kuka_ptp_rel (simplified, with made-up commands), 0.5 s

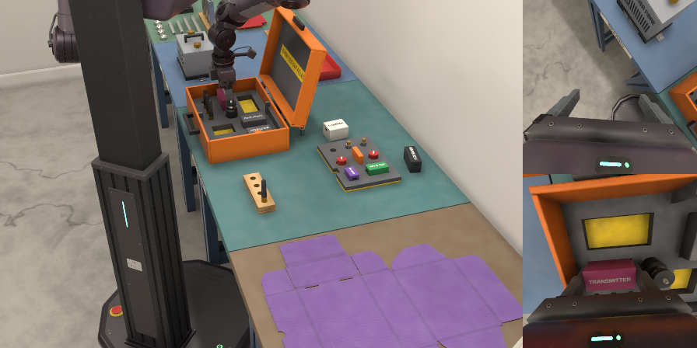R joints 51 13 -98 73 -60 -31 14, 371 -17 849, 0 0 -100, -76 -65 0, 80. L joints -22 -9 38 119 -63 -68 26, 338 337 969, 34 0 -94, 0 -100 0, 110. Torso joints 943. Base. Camera -1229 -908 1817, 74 36 -57, 42 -91 -3

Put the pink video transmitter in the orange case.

R: PTP_REL {A1 0.04, A2 -0.10, A3 0.04, A4 -0.11, A5 -0.21, A6 0.02, A7 0.08}
R: GRIP(89.7)
L: PTP_REL {A1 0.01, A2 -0.03, A3 0.07, A4 0.01, A5 -0.08, A6 0.02, A7 0.01}
